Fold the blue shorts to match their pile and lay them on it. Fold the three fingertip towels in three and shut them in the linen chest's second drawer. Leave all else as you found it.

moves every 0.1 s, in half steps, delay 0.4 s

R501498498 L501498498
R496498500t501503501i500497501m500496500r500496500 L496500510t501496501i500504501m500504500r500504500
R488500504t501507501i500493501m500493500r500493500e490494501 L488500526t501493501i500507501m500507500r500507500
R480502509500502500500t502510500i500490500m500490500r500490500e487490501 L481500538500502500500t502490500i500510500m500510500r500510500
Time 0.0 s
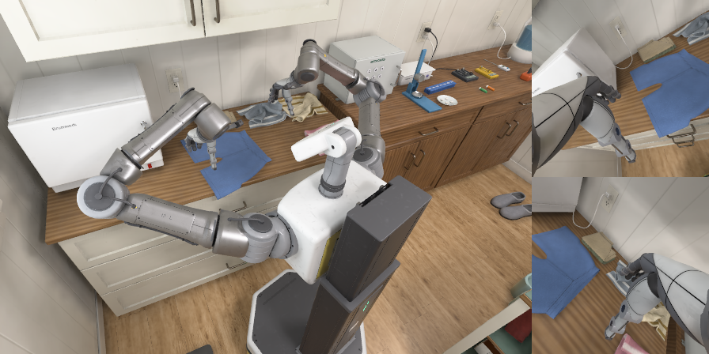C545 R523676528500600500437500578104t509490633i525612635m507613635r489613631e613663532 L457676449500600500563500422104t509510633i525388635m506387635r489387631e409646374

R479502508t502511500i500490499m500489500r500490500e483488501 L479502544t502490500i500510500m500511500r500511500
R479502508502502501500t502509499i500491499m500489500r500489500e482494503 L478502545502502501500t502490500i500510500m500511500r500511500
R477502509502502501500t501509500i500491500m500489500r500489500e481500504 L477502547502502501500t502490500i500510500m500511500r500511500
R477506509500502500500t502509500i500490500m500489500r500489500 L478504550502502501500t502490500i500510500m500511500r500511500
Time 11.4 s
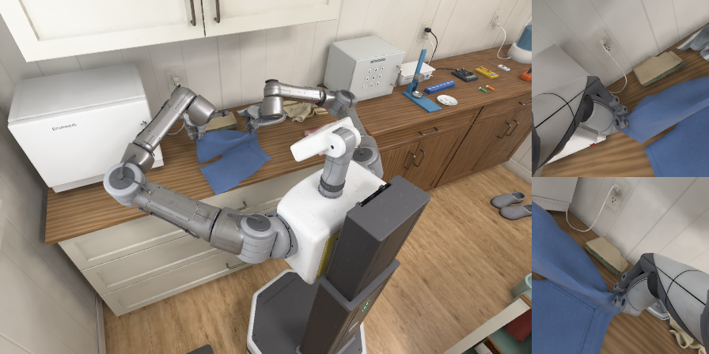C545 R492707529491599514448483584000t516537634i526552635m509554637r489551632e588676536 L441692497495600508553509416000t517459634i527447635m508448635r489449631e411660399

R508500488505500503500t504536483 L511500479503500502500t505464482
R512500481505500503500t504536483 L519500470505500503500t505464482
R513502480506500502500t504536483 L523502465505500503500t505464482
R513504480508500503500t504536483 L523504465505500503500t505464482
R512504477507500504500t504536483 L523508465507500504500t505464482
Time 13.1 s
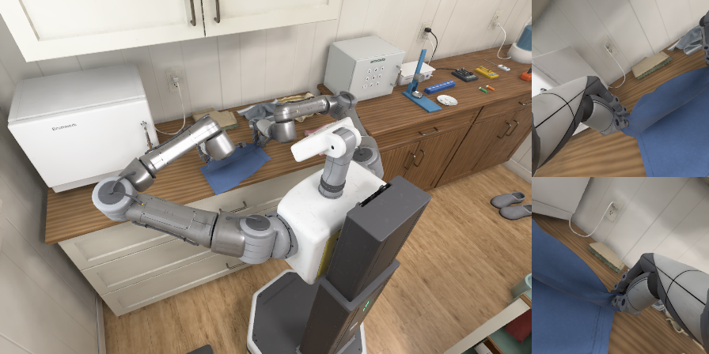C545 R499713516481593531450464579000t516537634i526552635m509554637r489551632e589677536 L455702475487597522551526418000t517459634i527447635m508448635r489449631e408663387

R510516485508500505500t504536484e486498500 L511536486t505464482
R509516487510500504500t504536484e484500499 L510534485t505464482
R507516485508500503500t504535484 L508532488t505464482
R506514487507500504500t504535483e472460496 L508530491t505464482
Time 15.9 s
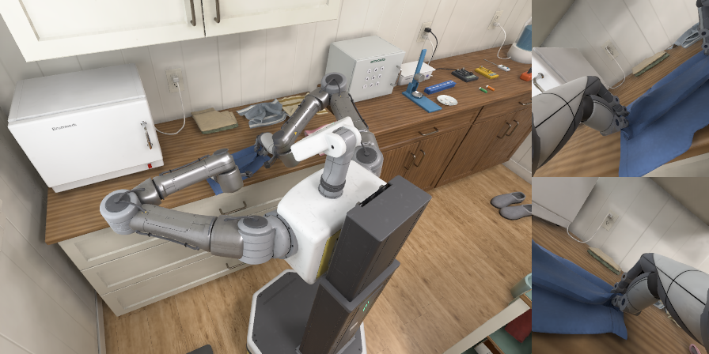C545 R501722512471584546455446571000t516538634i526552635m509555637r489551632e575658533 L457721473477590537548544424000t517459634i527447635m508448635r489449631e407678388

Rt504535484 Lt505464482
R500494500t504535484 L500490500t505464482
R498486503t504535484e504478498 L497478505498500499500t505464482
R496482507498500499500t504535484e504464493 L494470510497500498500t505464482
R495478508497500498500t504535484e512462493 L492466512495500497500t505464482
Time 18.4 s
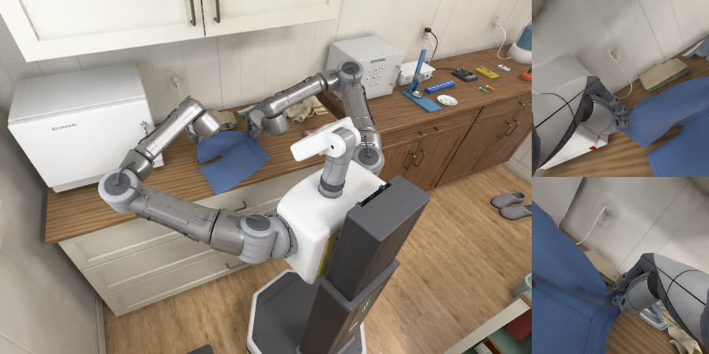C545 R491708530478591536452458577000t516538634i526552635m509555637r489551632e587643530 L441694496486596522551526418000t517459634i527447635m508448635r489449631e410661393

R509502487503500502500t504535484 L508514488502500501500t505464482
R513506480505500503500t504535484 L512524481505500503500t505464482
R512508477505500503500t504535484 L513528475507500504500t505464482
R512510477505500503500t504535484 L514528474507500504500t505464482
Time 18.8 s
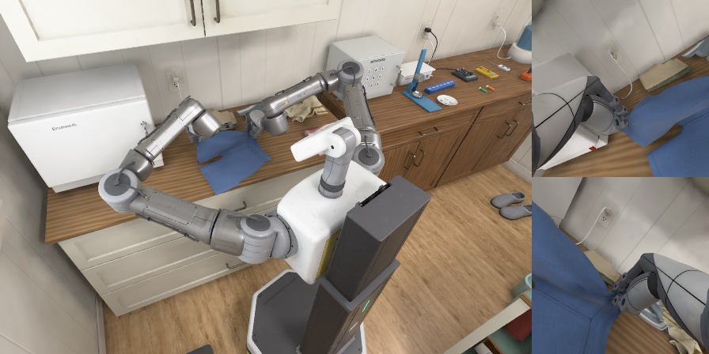C545 R491708530478591536452458577000t516538634i526552635m509555637r489551632e587643530 L441694496486596523551526418000t517459634i527447635m508448635r489449631e410661393

R512510477505500503500t504535484 L518526471505500503500t505464482
R514510478505500503500t504535484 L522524469505500503500t505464482
R513508480505500503500t504535484 L523522467505500503500t505464482
R512508481503500502500t504535484 L522518469504500505500t505464482
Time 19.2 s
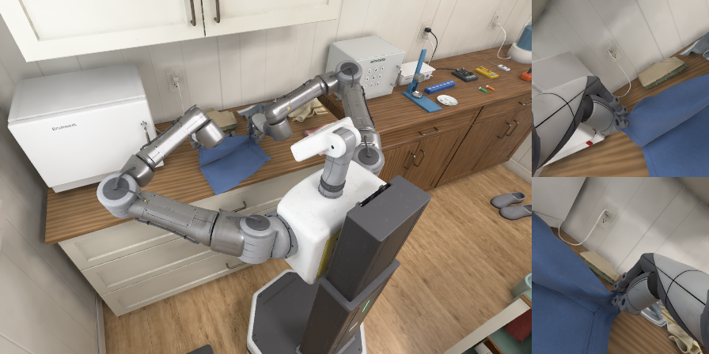C545 R493710525475588540453453575000t516538634i526552635m509555637r489551632e586645531 L444701491484595527550531420000t517459634i527447635m508448635r489449631e408665390

R508508484503500502500t504535484 L521514471504500505500t505464482
R508506488t504535484 L517510477t505464482
Rt504535484 L508504488t505464482
Rt504535484 Lt505464482
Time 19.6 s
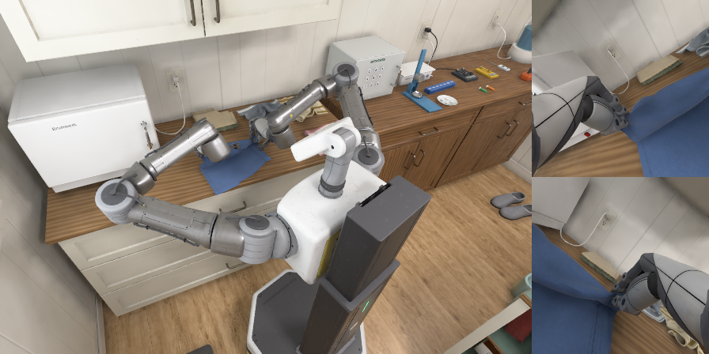C545 R496712521473586542454450573000t516538634i526552635m509555637r489551632e583646531 L448706485481593531549536421000t517459634i527447635m508448635r489449631e407667388

Rt504535484 L501498498500500500500t505464482
Rt504535484 Lt505464482
R502498497t504535484 L503498495t505464482
R505500492502500501500t504535484 L508504488502500501500t505464482
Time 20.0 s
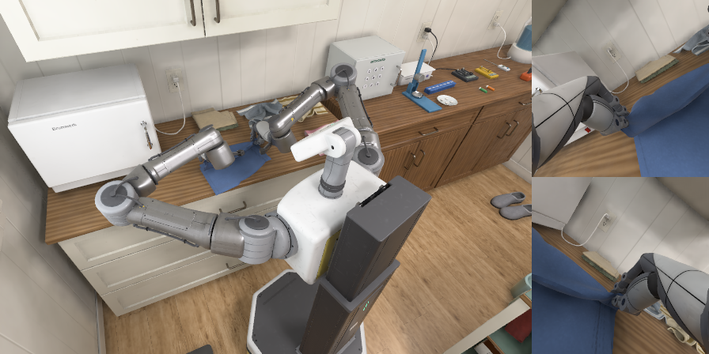C545 R496713520473586543455449573000t516538634i526552635m509555637r489551632e582647531 L450707482480593532549537421000t517459634i527447635m508448635r489449631e407668388

R510504485t504535484 L513508480503500502500t505464482
R511508483503500502500t504535484 L515512476503500502500t505464482
R511510483t504535484 L515516476503500502500t505464482
R511510483502500501500t504535484 L514518478503500502500t505464482
R510512485503500499500t504535484e481506500 L514520478503500502500t505464482
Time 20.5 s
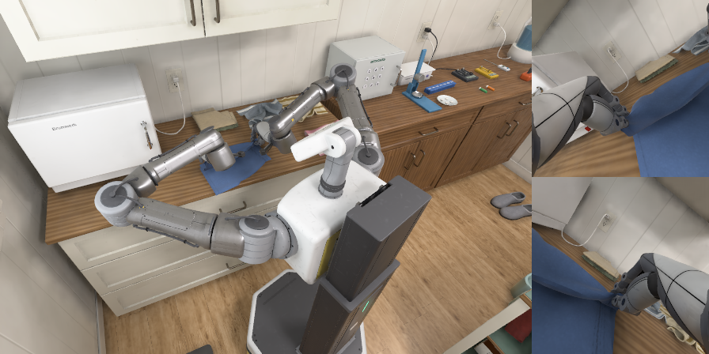C545 R497714519472586544455448573000t516538634i526552635m509555637r489551632e582647531 L451708480480592532549538422000t517459634i527447635m508448635r489449631e407668387

R509514487t504535484 L513522480t505464482
R507514485502500501500t504535484 L512524481502500501500t505464482
R506514490t504535484e483508496 L510526485t505464482
R505514492t504535484e482498495 L508526488t505464482
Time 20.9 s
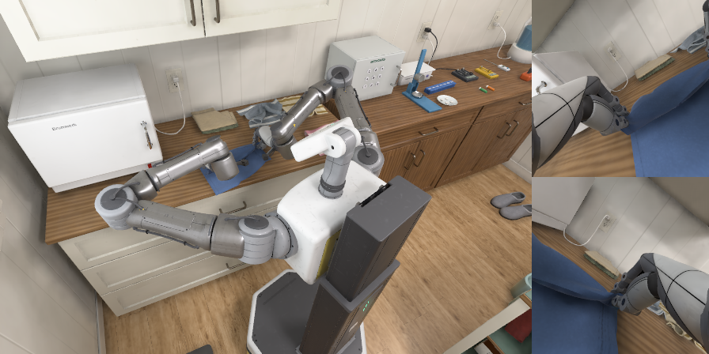C545 R499716515472584545455446572000t516538634i526552635m509555637r489551632e578649531 L454713475478591535548542423000t517459634i527447635m508448635r489449631e407671386

R505514492t504535484e482496495 L505522492t505464482
R504512493t504535484e483498494 L504518493t505464482
Rt504535484 L503512495t505464482
Rt504535484 L504502498t505464482
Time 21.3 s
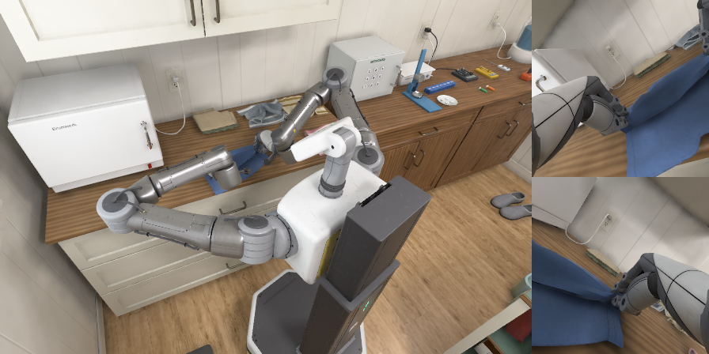C545 R500720514471584546455446571000t516538634i526552635m509555637r489551632e575651531 L456718472478591536548542423000t517459634i527447635m508448635r489449631e407674386

Rt504535484 Lt505464482
Rt504535484 Lt505464482
Rt504533486i494482491m496487493r500501500 Lt504466484i493519491m497510495r500499500
Rt501518493i497495497m497498496r500509501 Lt502481492i497506497m498499498r500491501
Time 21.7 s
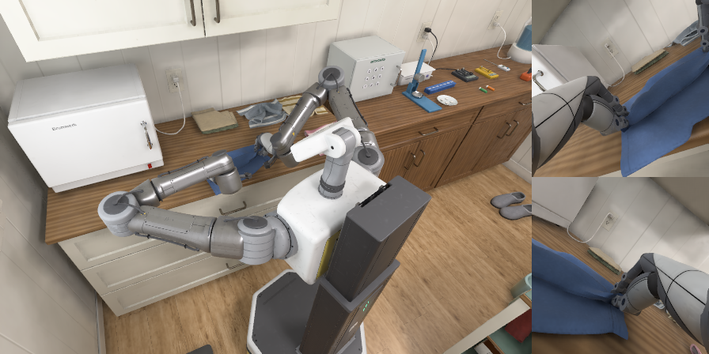C545 R501722513471584546455446571000t516538634i526552635m509555637r489551632e572650530 L456721471478591536548542423000t517459634i527447635m508448635r489449631e407677386

Rt498495499i500516501m499512498r500519501 Lt498506499i500486501m500483501r500481501
Rt497481501i501524501m500522500r500527500 Lt497521500i499473501m501473501r500472500
Rt496478500i500526499m500525499r500521500 Lt496526500i499476499m500475500
Rt497484500r500511499 Lt497518500i498482498r500488499
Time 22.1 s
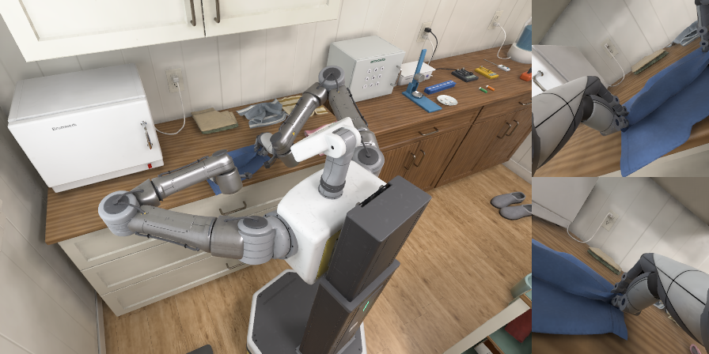C545 R501722513471584546455446571000t517538634i525554636m506554637r489553632e572650530 L457721471478591536548542423000t517458634i526446636m505447635r489447632e407677386

Rt499495499i499507499m500507499r500505499 Lt499506500i499494499m500495499r500496499
Rt500501500
Lr500499500
hold
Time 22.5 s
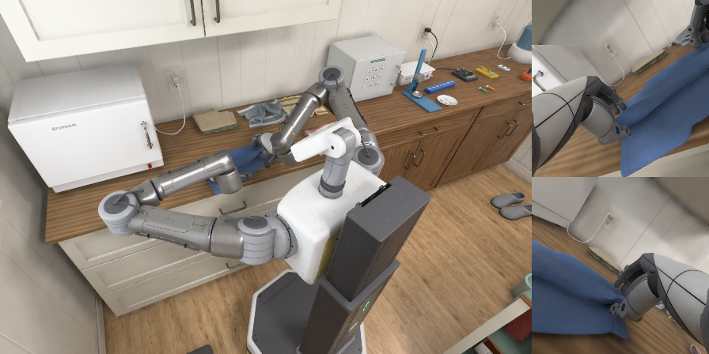C545 R501722513471584546455446571041t514521634i526578636m506578635r489579632e572650530 L457721471478591536548542423040t514478634i525422636m506421636r489421632e407677386

Ri500499500
hold
hold
R501498498497500498500 L501498498497500498500
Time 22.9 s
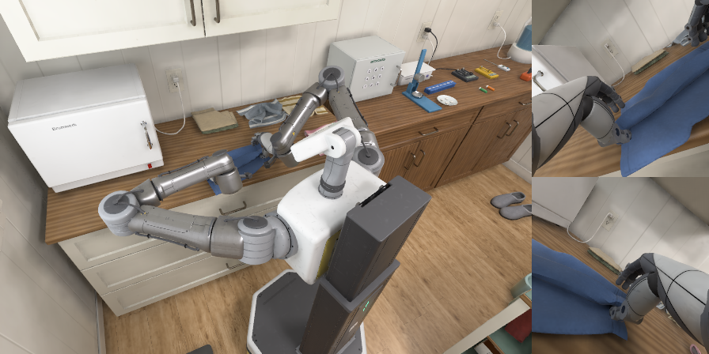C545 R501722513471584546455446571045t514521634i525581635m506581635r489582631e572650530 L457721471478591536548542423046t513480634i525418635m506419635r489418631e407677386

R501498498492500495500 L502498497493500496500
R504496498490500494500 L502498497493500496500
R505496496488500492500 L503498495492500495500
R503496495487500491500 L504498493490500494500
R504498493487500491500 L506498494490500494500
R507498493487500491500 L507498493492500495500
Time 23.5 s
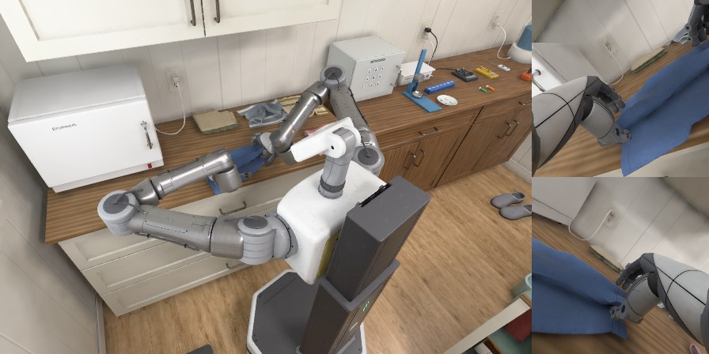C545 R501722512473587543454450573045t514521634i525581635m506581635r489582631e573649530 L457721471480592533549539422046t513480634i525418635m506419635r489418631e407676386

R507496493485500493500 L506498490490500494500
R506496490484500492500 L506498490490500494500
R506498490485500490500 L506500490490500494500
R506498490487500491500 L508500488488500492500
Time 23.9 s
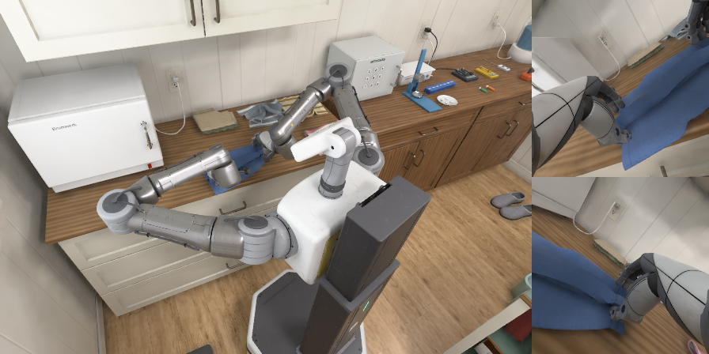C545 R502722511479592534451460578045t514521634i525581635m506581635r489582631e577646530 L458721469484595526550531419046t513480634i525418635m506419635r489418631e407675386

R509498487487500491500 L509498487488500492500
R510498485485500490500 L511498486488500492500
R512498484485500490500 L512500484488500492500
R512498484487500491500 L512500481490500494500
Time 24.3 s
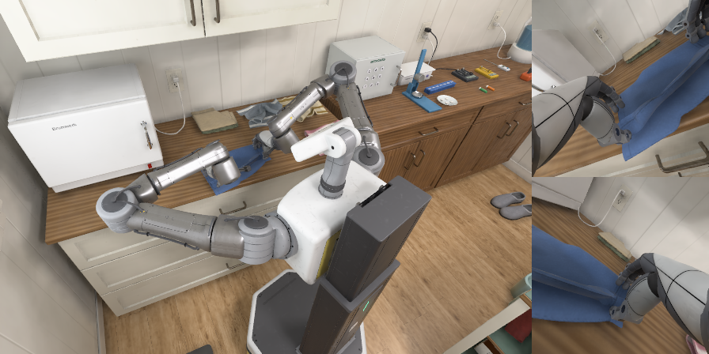C545 R503722508486597522449474582045t514521634i525581635m506581635r489582631e582644530 L459722467490598517552520417046t513480634i525418635m506419635r489418631e407673386

R512500481487500491500 L512498481489500495500
R512500481487500491500 L514498483489500495500
R511500483488500492500 L512498484492500495500
R511500483490500494500 L511500483492500495500
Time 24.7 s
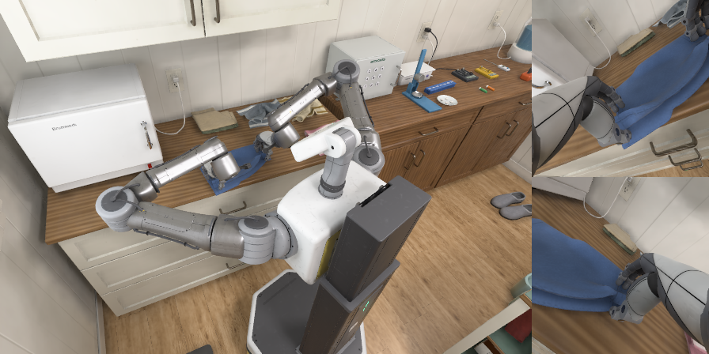C545 R506722505493599511448487584045t514521634i525581635m506581635r489582631e584643530 L462722463495599509553510416046t513480634i525418635m506419635r489418631e407672386

R510498485492500495500 L510500485493500496500
L505498492
hold
hold
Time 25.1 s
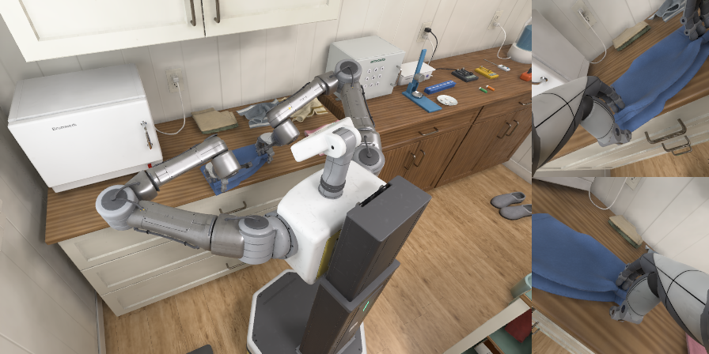C545 R508722501498600503447496585045t514521634i525581635m506581635r489582631e585643530 L464722460498600503553503415046t513480634i525418635m506419635r489418631e407671387

R509500489498500499500 L508500491497500498500
R516502479497500498500 L515502481493500496500
R516502475495500497500 L517500477493500496500
R515502476493500496500 L515500476492500495500
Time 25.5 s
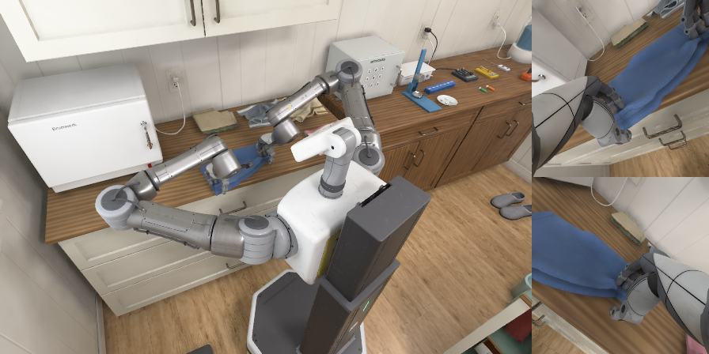C545 R509722500500600500447500585045t514521634i525581635m506581635r489582631e586643530 L465722458500600500553501415046t513480634i525418635m506419635r489418631e407671387

R513500480493500496500 L510500480492500495500
R511496483495500497500 L507498485492500495500
R507490485498502499500 L504490486493500496500
R508484488e498488496 L502482489497500498500
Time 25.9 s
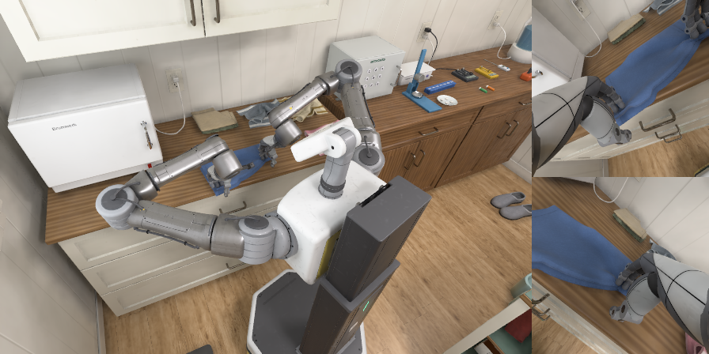C545 R512723495503600497447504585045t514521634i525581635m506582635r489582631e585643530 L468722453503600495553494415046t513480634i525418635m506419635r489418631e407671387

R506476490500504500500e503480495 L501474491498500499500
R504468493 L498470492497500498500
R503466495500502500500 L497468493
R502468497500502500500 L496470495498500499500
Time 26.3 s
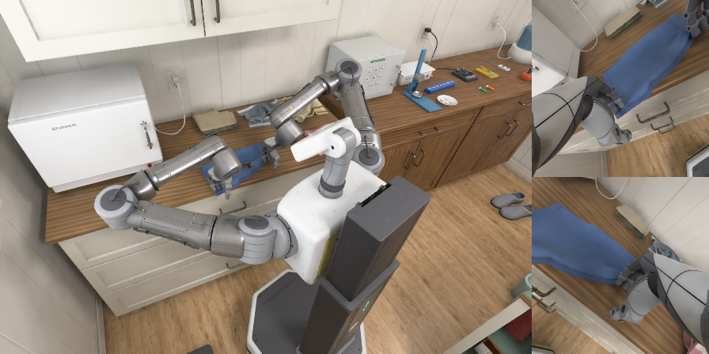C545 R514722492504600495448507585045t514521634i525581635m506581635r489582631e585642530 L469721451506599491553489416046t513480634i525418635m506419635r489418631e407670386

R501482498 L499482497
R501494498
hold
L501498498
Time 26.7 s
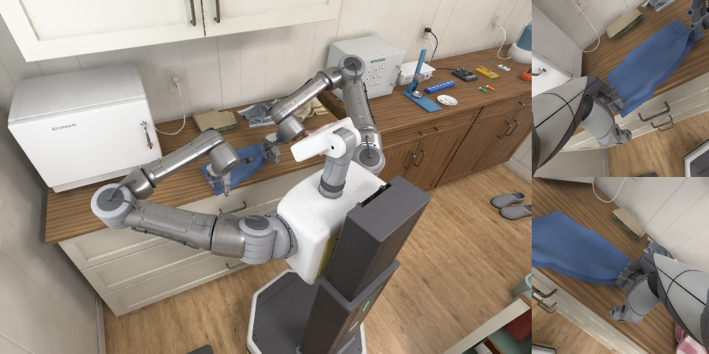C545 R514715491503600495450506586045t514521634i525581635m506581635r489582631e586638528 L468715449507599489552487416046t513480634i525418635m506419635r489418631e407666384

R499496497500502500500t500497500i500502500m500502500r500502500 L499494497
R494486498502508501500t499494500i500506500m500506500r500506500 L488480490502504501500
R490474501502516501500t499491500i500509500m500509500r500509500 L473466483503506502500
R487466499503520502500t498490500i500511500m500510500r500511500 L466458478505508503500
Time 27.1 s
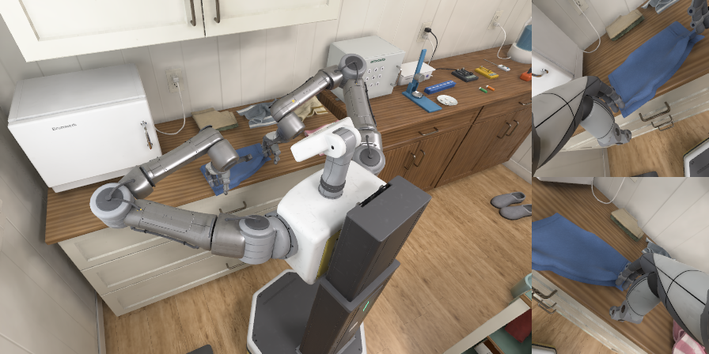C545 R514714491504600494450507586045t514521634i525581635m506581635r489582631e587636528 L468714449508599489552486416046t513480634i525418635m506419635r489418631e407665383

R484464499504524500500t498489500i500511500m500511500r500511500 L464456479505508503500
R481466500504524500500t498491500i500509500m500509500r500509500 L462456478505508503500
R480468502506526502500t499494500 L459456479505510503500
R478474500506528502500 L459460479505510503500
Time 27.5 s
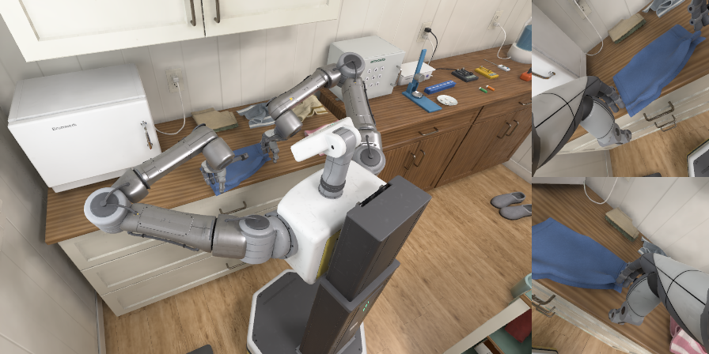C545 R512710491502600495458506590058t513514634i525588635m506589635r489589631e584635527 L464709447506599490550488414046t513480634i525418635m507419635r489418631e406663377

R477482499503528502500 L457464478505510503500
R474486500503528502500e452486482 L457470478504510500500
R471490501502530501500e451476473 L458472480504510500500
R468492498500532500500e448474469 L456474479503510502500
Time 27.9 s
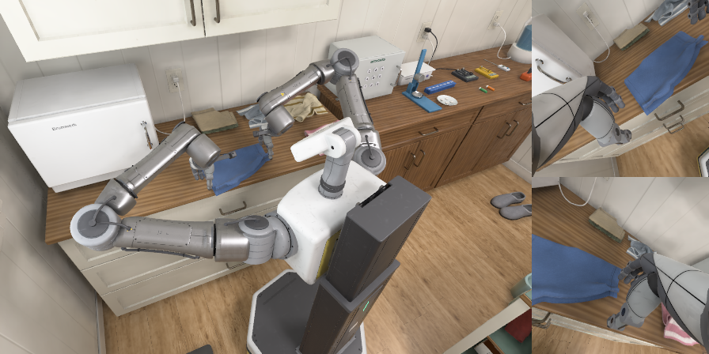C545 R508703492501600499476502597079t511504634i525599635m507599635r489600631e577630524 L455699443503600494544493410046t513480634i525418635m507419635r489418631e406659361

R466492497500532500500e447482468 L456476479502508501500
R465494499500534500500e448484467 L457478482502508501500
R465494499500534500500e450480463 L459478483503510502500
R466494497500532500500e453480463 L461482482504510500500
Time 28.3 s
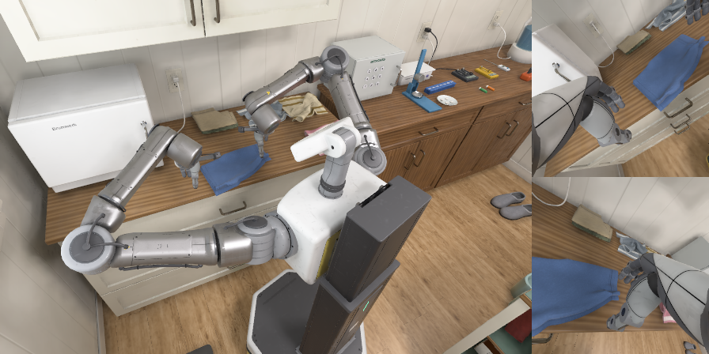C545 R500700492500600500502500600080t511503634i525599635m507599635r489600631e564624517 L443692438501600497536497407046t513480634i525418635m507419635r489418631e410656340

R467496496502532501500e454482461 L465484485503508499500
R469496497502532501500e455492467 L469486490502508501500
R471498498500532500500e458496469 L474488493502510501500
R475502498499532502500e461494468 L477490495502510501500
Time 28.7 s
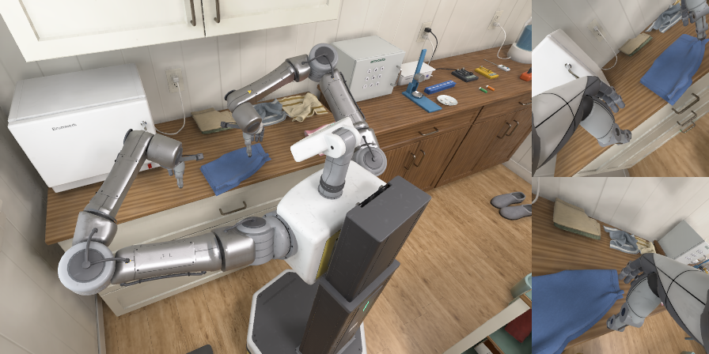C545 R492699491501600500528500596080t511503634i525599635m507599635r489600631e553620509 L433688434501600499529499404046t513480634i525418635m507419635r489418631e415654329

R478502498501532503500e462502474 L480492494502510501500
R478504498502530501500e462512481 L482492495500510500500
R481508497500530500500e464512479 L487492499499510502500e489522510
R482508498500528500500e468504475 L495494508498512503500e464574541
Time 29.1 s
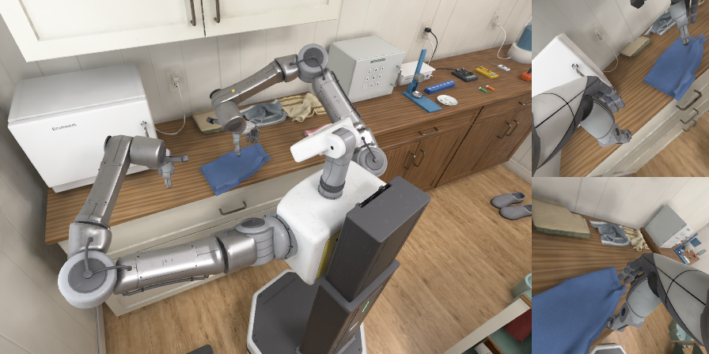C545 R485699491501600500551500586080t511503634i525599635m507599635r489600631e544618502 L426686432500600500521500402046t514480634i525418635m507419635r489418631e417653324

R484508499500526500500e471508479 L492494502499508502500e450634563
R485508498499524502500 L487496494501504498500e458644570
R486510496499524502500 L490498494e473620568
R489510498500522500500 L498498496e485576550
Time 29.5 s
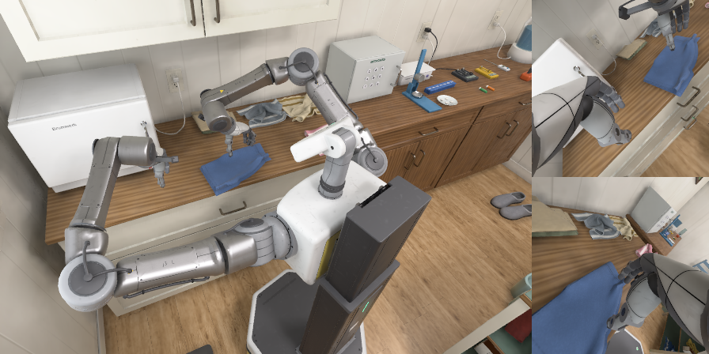C545 R480700490500600500568500574080t511503634i525599635m507599635r489600631e538619498 L423684432499600500514500401046t513480634i525418635m507419635r489418631e417655324

R492508497500520500500 L504500498498498499500e494532527
R497504498500512500500
R501500498502504501500
R503500499 L503498499
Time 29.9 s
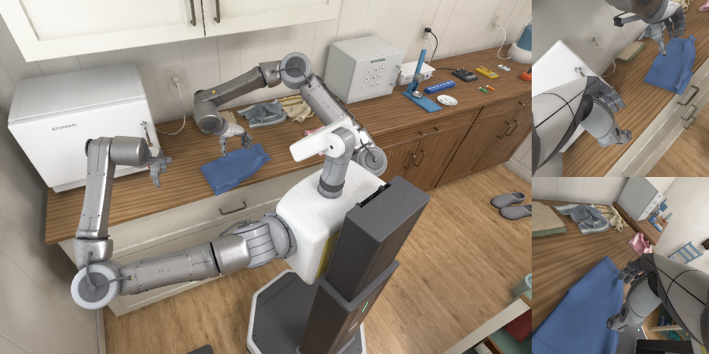C545 R476703490501600500582500558080t511503634i525599635m507599635r489600631e531622495 L420684431500600501511501401046t514480634i525418635m507419635r489418631e408684339

R503498499499500502500
hold
hold
R504500500
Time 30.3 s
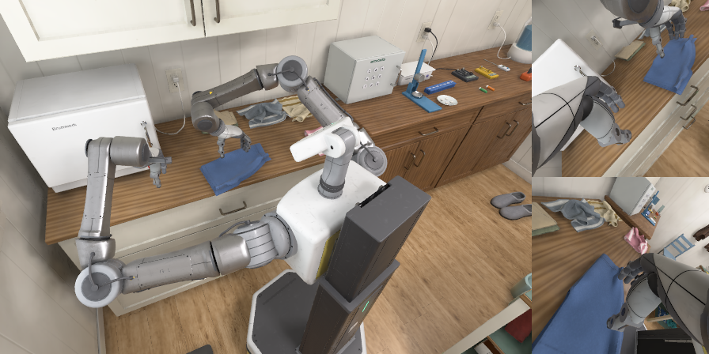C545 R475704489500600501585499553080t511503634i525599635m507599635r489600631e530624494 L421684431501600500512500401046t514480634i525418635m507419635r489418631e408685340

R506500502 L504498500
hold
hold
hold
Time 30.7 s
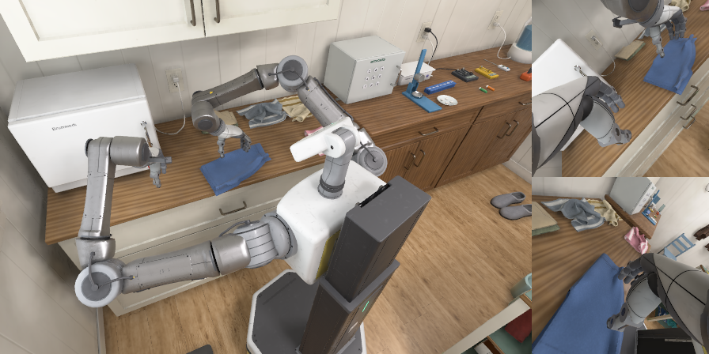C545 R475704489500600500585500553080t511503634i525599635m507599635r489600631e530624495 L420684431501600500512500401046t514480634i525418635m507419635r489418631e408685340

R502510501
R500522504500502500500
R498528506 L503498502
R498532506
R501534506500502500500
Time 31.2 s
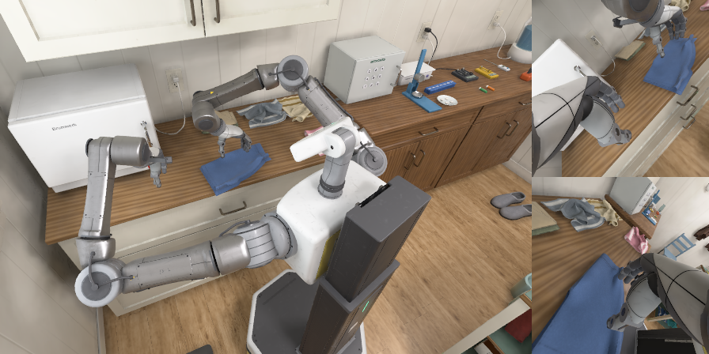C545 R475704490500600500585500553080t511503634i525599635m507599635r489600631e530624495 L421684431501600500512500401046t514480634i525418635m507419635r489418631e408685340

R501536503
R501536503
R502538501500502500500
R503536499
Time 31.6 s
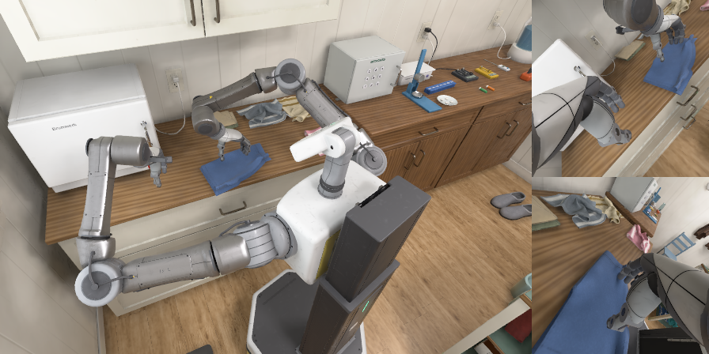C545 R474711491500600500585500552080t511503634i525599635m507599635r489600631e528629497 L421684431501600500512500401046t514480634i525418635m507419635r489418631e408685340

R503534499
R504530500
R503524499
R503514499
